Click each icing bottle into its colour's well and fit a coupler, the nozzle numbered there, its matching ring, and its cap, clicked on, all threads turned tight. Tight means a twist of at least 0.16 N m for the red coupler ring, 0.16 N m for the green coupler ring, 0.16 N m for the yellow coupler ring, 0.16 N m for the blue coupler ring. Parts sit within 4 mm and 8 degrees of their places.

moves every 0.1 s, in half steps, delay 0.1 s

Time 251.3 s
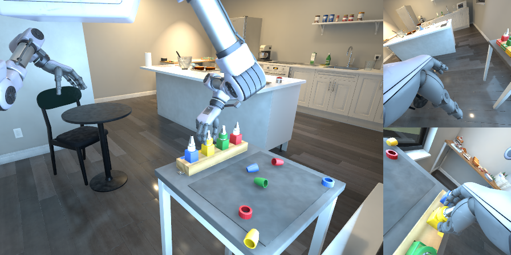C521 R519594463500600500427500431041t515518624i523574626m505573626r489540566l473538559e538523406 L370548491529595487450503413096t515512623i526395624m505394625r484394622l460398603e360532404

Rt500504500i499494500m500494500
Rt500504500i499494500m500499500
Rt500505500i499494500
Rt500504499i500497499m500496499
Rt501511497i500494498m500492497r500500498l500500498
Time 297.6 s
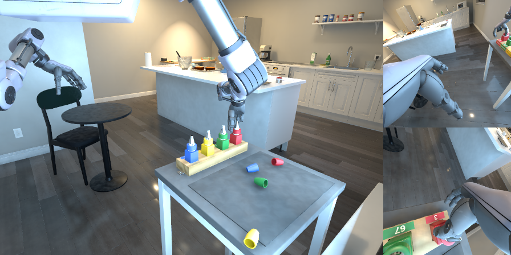C521 R551598503496597474512526596064t521505624i524584625m505584626r489540566l473538559e541521414 L370548491529595487451503413096t515512623i526395624m505394625r484394622l460398603e360532404

R540498526t494508500
R554498509t492507500
R558502487t490503500
R540502467t493499500
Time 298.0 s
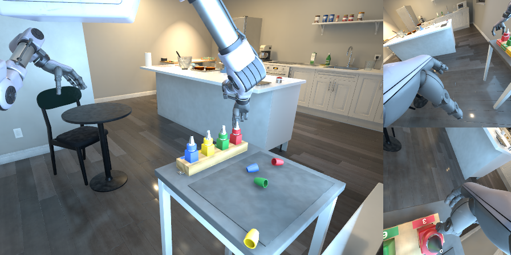C521 R560597505497596474512526596055t516514624i524584625m505584626r489540566l473538559e543519419 L370548491529595487450504413096t515512623i526395624m505394625r484394622l460398603e360532404

R518502457t498497500
R498500452t501496500
R481500454
R466500467
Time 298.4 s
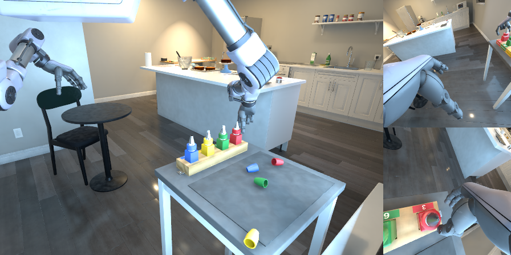C521 R561597496497597474512526596059t514510624i524584625m505584626r489540566l473538559e549515409 L370548491529595487450503413096t515512623i526395624m505394625r484394622l460398603e360532404

R458500479501496502500t501499500
R469498490503474503500
R488496492509450505500
R499494494512430508500
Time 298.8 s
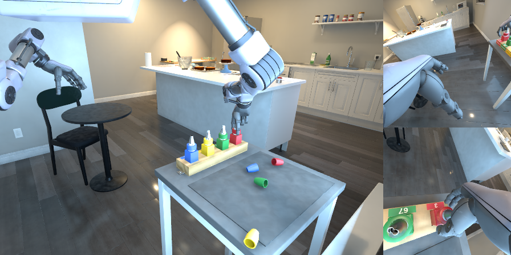C521 R554597492500597477494523597060t515510624i524584625m505584626r489540566l473538559e550514405 L370548491529595487450503413096t515512623i526395624m505394625r484394622l460398603e360532404

R499494494514420511500
R499492494514412511500
R502492495514412511500
R502492495516412511500
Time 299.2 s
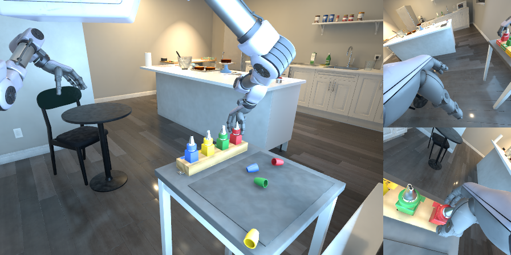C521 R555596491504599488438512577060t515510624i524584625m505584626r489540566l473538559e557507410 L370548491529595487450503413096t515512623i526395624m505394625r484394622l460398603e360532404

R500492496516412512500
R499492494514424511500
R498494496509440509500
R501496497504466505500
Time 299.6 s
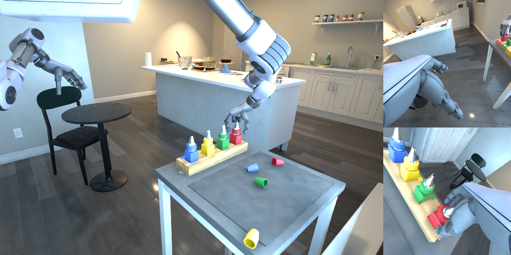C521 R554595490501600499406501535060t515510624i524584625m505584626r489540566l473538559e555507419 L370548491529595487450503413096t515512623i526395624m505394625r484394622l460398603e360532404

R500498500501486502500
hold
hold
Rt500502500i500499500m500498500
Rt500505500i500495500m500495500
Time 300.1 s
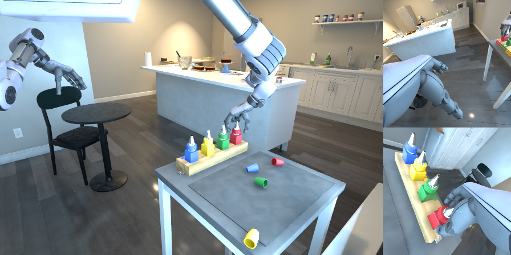C521 R554594490500600500404500529059t515510624i524584625m505584626r489540566l473538559e555508421 L370548491529595487450503413096t515512623i526395624m505394625r484394622l460398603e360532404

Rm500495500
Rt500504500i500495500m500494500
Rt500504500i500495500m500494500
Rt500504500i500495500m500494500
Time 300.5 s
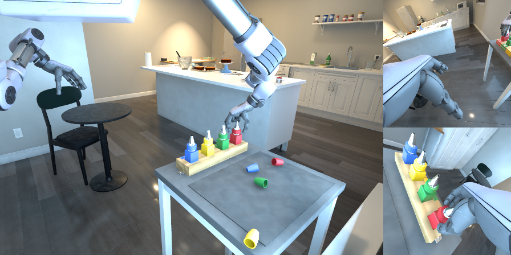C521 R554594490500600500404500529047t515515624i523578626m505577626r489540566l473538559e555508421 L370548491529595487450503413096t515512623i526395624m505394625r484394622l460398603e360532404

Rt500504500i500495500m500494500
Rt500504500i499495500m500494500
Rt500504500i499495500m500497500
Rt500504500i499495500m500499499
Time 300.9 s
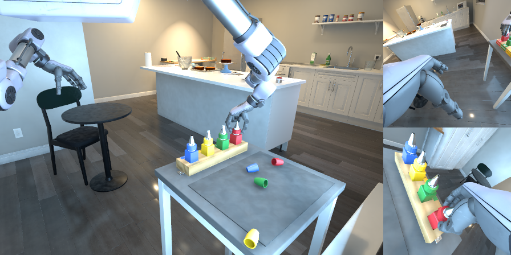C521 R554594491500600500404500529037t515520625i523572626m505572626r489540566l473538559e555508421 L370548491529595487450503413096t515512623i526395624m505394625r484394622l460398603e360532404

Rt500505500i499494500m500500499
Rt500505500i500499500
Rt500501500i500498500m500499500
Rt500508498i499494498m500495498r500500499
Rt501515496i499489497m500491497r500500497l500500498
Rt502521494i499486496m500488496
R502500499500504500500r500500497l500500497
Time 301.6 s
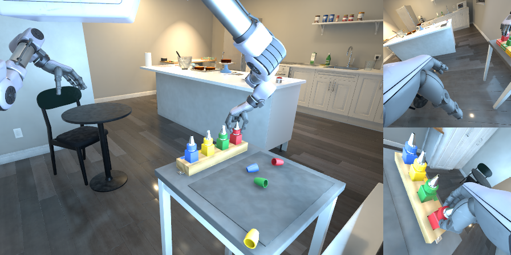C521 R554595490500600500404500529031t515524624i522569625m505571625r489540563l473538558e555508421 L370548491529595487450503413096t515512623i526395624m505394625r484394622l460398603e360532404

R502500499500520500500r500500497
R503500501500542500500t502520494l500500498
R503500501499568498500r500500497l500500498
R503502501499584498500
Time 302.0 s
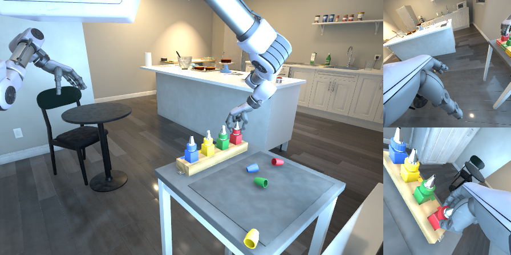C521 R554595490500600499416501555031t513525624i522569625m505571625r489540560l473538555e558505413 L370548491529595487450503413096t515512623i526395624m505394625r484394622l460398603e360532404

R504502500502584499500t505520495r500501497l500501498
R504500500502580499500
R504500500501576497500r500501498l500501498
R505500502501576497500t509520494r500501499l500501498
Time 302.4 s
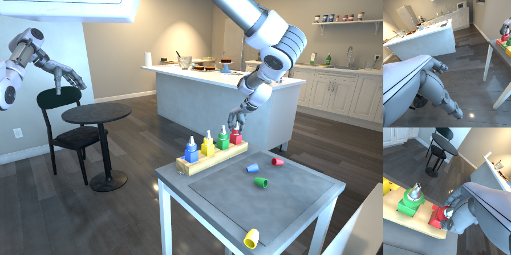C521 R553595490499600498459501591030t511525624i522568625m505572625r488541557l473539553e559503401 L370548491529595487451503413096t515512623i526395624m505394625r484394622l460398603e360532404

R510500502504574498500
R512498503503570497500
R516498502501566497500t502517495i499491498m500486496r500502499l500501499
R515500500501548497500
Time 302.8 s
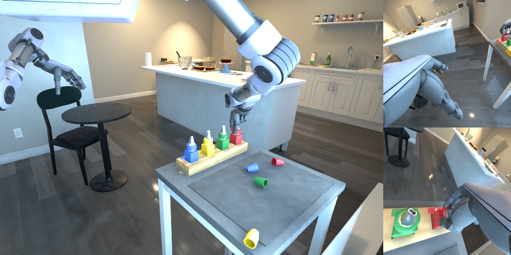C521 R552595491498600500506500600027t517527623i522565625m505573626r488542556l472539551e551511393 L369548491529595487451503413096t515512623i526395624m505394625r484394622l460398603e360532404

hold
hold
R516500497498504496500
hold
Rt503517496i499494499m500487496
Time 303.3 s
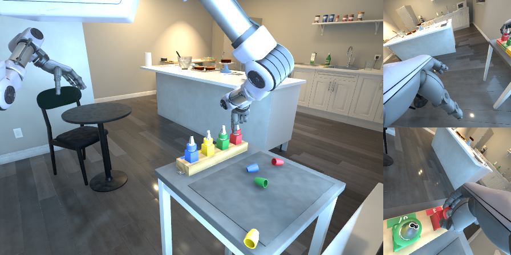C521 R552595491499600501515499599028t515526624i522565625m505572626r488543556l472540551e549513392 L369548491529595487450503413096t515512623i526395624m505394625r484394622l460398603e360532404

Rt502508498i500497499m500494498
Rt501500500i500500499m500500501
Rt500499500i500501500m500501500
Rm500501500
Rt499500500i500498500
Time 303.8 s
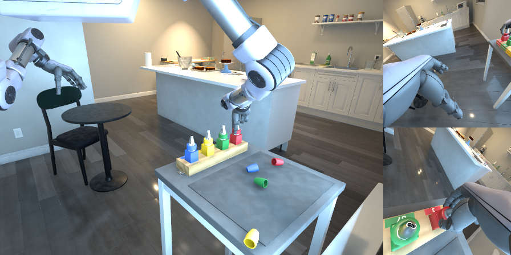C521 R554594491499600500516500599034t516523624i523570626m505573626r488543556l472540551e550513392 L370548491529595487450504413096t515512623i526395624m505394625r484394622l460398603e360532404

Rt499500500i500498499m500502500
Rt499496500i500503499m500506500r500499502l500499501
Rt499492500i501508499m500507500r500499505l500499504
Rt499491500i501509500m500504500r500499505l501497505
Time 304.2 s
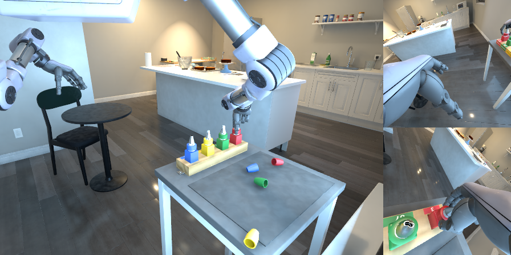C521 R554595491500600500516500599042t515520624i523574625m505579626r488543558l472539552e550513392 L370548491529595487450503413096t515512623i526395624m505394625r484394622l460398603e360532404

Rt500495500m500501499r500499505l501498506
Ri500502500m500499499r500499505l500499505
Rt501501500i500499500r500499504
Rm500499500r500499503
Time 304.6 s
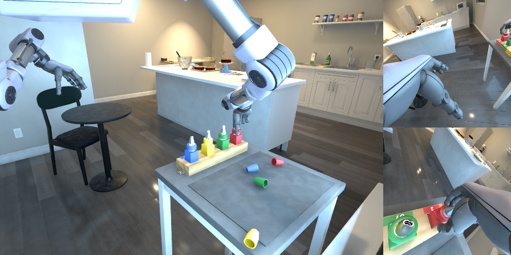C521 R554595491500600500516500599050t515515624i523579625m505579625r489541564l473537559e550513392 L370548491529595487450503413096t515512623i526395624m505394625r484394622l460398603e360532404

Rr500499502
hold
R500498500
R500486500
R502468499
R502446499498502496500
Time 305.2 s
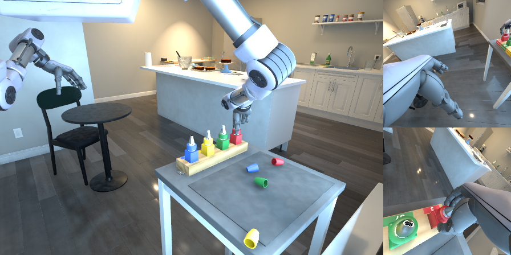C521 R554593491500600500516500599048t515515624i523579625m505578625r489540566l473538559e552510392 L370548491529595487450503413096t515512623i526395624m505394625r484394622l460398603e360532404

R502428499499504492500
R499434492498506490500
R499452483497508488500
R503474462496512486500
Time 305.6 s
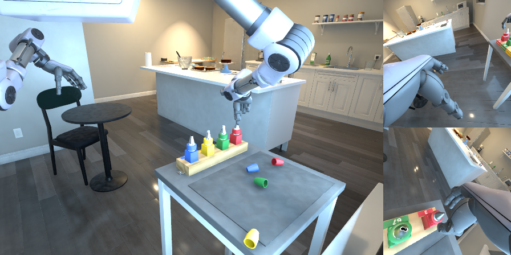C521 R554580489506600499520500598048t515515624i523579625m505578625r489540566l473538559e561499391 L370548491529595487450504413096t515512623i526395624m505394625r484394622l460398603e360532404

R505486438495514480500
R509496417492518473500
R508500406489522470500
R509502402487524466500
